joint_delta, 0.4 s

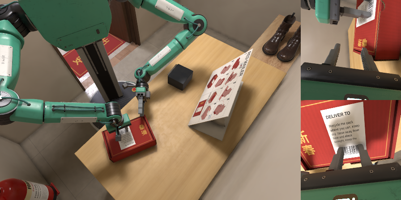R joints 86 13 -120 91 85 -60 82, 541 -15 87, 1 0 -100, -4 -100 0, 35. L joints 51 48 -105 118 -46 -54 17, 513 109 133, 86 -44 -24, -22 11 -97, 50. Torso joints 759. Base. Camera 952 31 994, -49 15 -86, 42 91 -8

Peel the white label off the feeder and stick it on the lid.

R549552514580515472510509 L550527494556627506426508 T503 B500500500
